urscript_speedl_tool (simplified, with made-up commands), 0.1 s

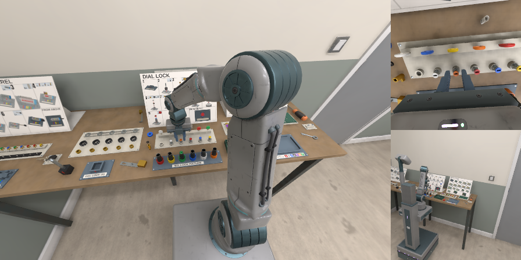R -77 519 436, 0 100 0, 99 0 13, 27. Base. Head -7 46. Camera 562, 0 72 69, 100 0 0

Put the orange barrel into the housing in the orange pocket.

speedl(in_tool([0.000, 0.000, 0.000, 0.00, 0.00, 0.00]), a=5)
rq_move(192)
set_base([0.000, 0.000, 0.00])
set_head([0.00, 0.00])
